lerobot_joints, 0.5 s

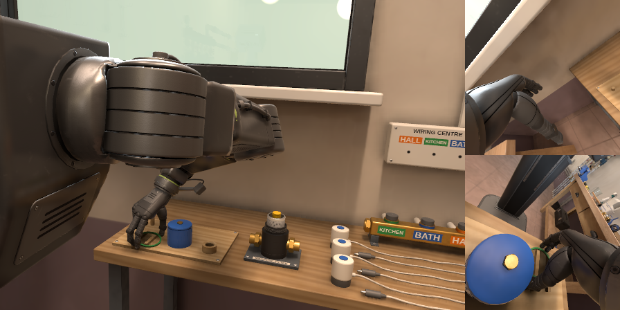R joints 82 20 -107 70 128 -72 -115, 480 -38 12, 8 10 -99, -87 49 -2, 65, tips 13 0 105, 20 78 106, 5 78 105, -8 34 56, -18 33 50. L joints 120 47 -112 111 75 -67 69, 544 164 259, 0 0 -100, -100 0 0, 81, tips 13 10 103, 18 -89 104, 3 -90 105, -11 -90 102, -24 -88 86. Torso joints 640. Base. Camera -262 -338 387, 97 14 -20, 15 -99 5
{"right_j1.pos": 81.7, "right_j2.pos": 19.6, "right_j3.pos": -107.5, "right_j4.pos": 70.1, "right_j5.pos": 127.9, "right_j6.pos": -72.3, "right_j7.pos": -114.8, "right_grip.pos": 80, "right_thumb_x.pos": 12.5, "right_thumb_y.pos": 0.5, "right_thumb_z.pos": 104.8, "right_index_x.pos": 20.3, "right_index_y.pos": 77.9, "right_index_z.pos": 105.7, "right_middle_x.pos": 5.0, "right_middle_y.pos": 77.7, "right_middle_z.pos": 105.1, "right_ring_x.pos": -8.3, "right_ring_y.pos": 33.8, "right_ring_z.pos": 55.5, "right_little_x.pos": -18.2, "right_little_y.pos": 33.1, "right_little_z.pos": 49.8, "left_j1.pos": 120.2, "left_j2.pos": 46.5, "left_j3.pos": -111.6, "left_j4.pos": 111.5, "left_j5.pos": 74.9, "left_j6.pos": -67.4, "left_j7.pos": 68.9, "left_grip.pos": 100, "left_thumb_x.pos": 12.7, "left_thumb_y.pos": 10.3, "left_thumb_z.pos": 103.3, "left_index_x.pos": 17.7, "left_index_y.pos": -89.1, "left_index_z.pos": 104.2, "left_middle_x.pos": 3.3, "left_middle_y.pos": -89.6, "left_middle_z.pos": 105.2, "left_ring_x.pos": -10.5, "left_ring_y.pos": -90.1, "left_ring_z.pos": 102.1, "left_little_x.pos": -23.7, "left_little_y.pos": -87.9, "left_little_z.pos": 85.7, "t1.pos": 640.1, "forward.pos": 0.0, "left.pos": 0.0, "turn_left.pos": 0.0}

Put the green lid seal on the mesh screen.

{"right_j1.pos": 81.7, "right_j2.pos": 19.6, "right_j3.pos": -107.4, "right_j4.pos": 70.1, "right_j5.pos": 127.9, "right_j6.pos": -72.3, "right_j7.pos": -114.7, "right_grip.pos": 66, "right_thumb_x.pos": 12.7, "right_thumb_y.pos": 4.2, "right_thumb_z.pos": 104.8, "right_index_x.pos": 20.3, "right_index_y.pos": 72.4, "right_index_z.pos": 105.7, "right_middle_x.pos": 5.4, "right_middle_y.pos": 70.1, "right_middle_z.pos": 105.1, "right_ring_x.pos": -8.3, "right_ring_y.pos": 33.6, "right_ring_z.pos": 54.9, "right_little_x.pos": -18.0, "right_little_y.pos": 33.1, "right_little_z.pos": 49.8, "left_j1.pos": 120.2, "left_j2.pos": 46.5, "left_j3.pos": -111.6, "left_j4.pos": 111.5, "left_j5.pos": 74.9, "left_j6.pos": -67.4, "left_j7.pos": 68.9, "left_grip.pos": 100, "left_thumb_x.pos": 12.7, "left_thumb_y.pos": 10.3, "left_thumb_z.pos": 103.3, "left_index_x.pos": 17.7, "left_index_y.pos": -89.1, "left_index_z.pos": 104.2, "left_middle_x.pos": 3.3, "left_middle_y.pos": -89.6, "left_middle_z.pos": 105.2, "left_ring_x.pos": -10.5, "left_ring_y.pos": -90.1, "left_ring_z.pos": 102.1, "left_little_x.pos": -23.7, "left_little_y.pos": -87.9, "left_little_z.pos": 85.7, "t1.pos": 640.1, "forward.pos": -0.2, "left.pos": 0.2, "turn_left.pos": 0.0}
